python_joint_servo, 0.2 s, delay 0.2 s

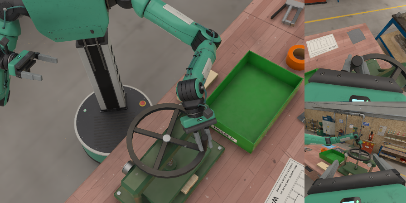R joints 37 23 -12 138 -104 68 -21, 459 -56 512, 34 94 -7, 88 -29 36, 110. L joints 63 51 -41 86 45 -80 -146, 769 476 369, 65 17 -74, 25 -97 0, 24. Torso joints 859. Camera 1297 342 1530, -53 -2 -84, 9 99 -8
right.servo_j([0.654, 0.403, -0.201, 2.402, -1.811, 1.188, -0.371])
right.gripper.move(0.110)
left.servo_j([1.100, 0.895, -0.711, 1.502, 0.785, -1.397, -2.549])
left.gripper.move(0.024)
torso.move(0.859)

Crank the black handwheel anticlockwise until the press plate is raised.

right.servo_j([0.656, 0.403, -0.201, 2.410, -1.814, 1.190, -0.363])
left.servo_j([1.033, 0.998, -0.675, 1.636, 0.838, -1.405, -2.515])
left.gripper.move(0.020)
